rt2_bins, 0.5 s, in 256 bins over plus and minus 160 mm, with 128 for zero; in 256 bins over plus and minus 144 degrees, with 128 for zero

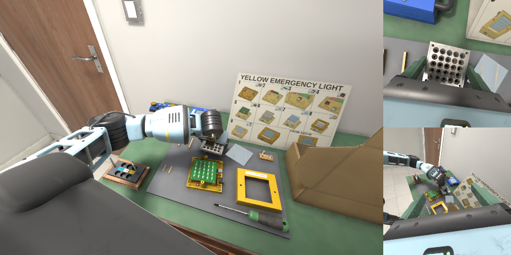R 376 -186 1349, 41 84 -35, 88 -25 41, 110. L 585 162 924, 46 5 -89, 10 -100 -1, 96. Base. Camera 130 39 1416, 67 35 -66, 46 -89 0

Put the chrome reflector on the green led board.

0 128 128 128 128 128 128 0 86 120 156 128 128 132 40 128 128 128
